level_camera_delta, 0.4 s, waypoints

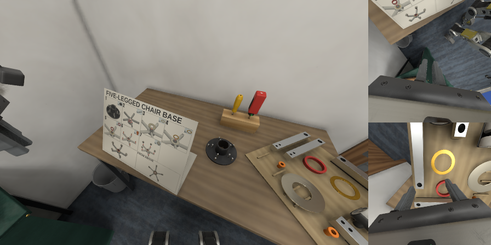R 654 410 206, 0 100 -1, -81 -1 -58, 76. L -359 230 149, 1 100 0, 46 0 -89, 14. Base. Head 0 46. Camera 530, 0 72 69, 100 0 0

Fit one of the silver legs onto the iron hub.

R500500499500500500500 L500499499500500500500 B563493387
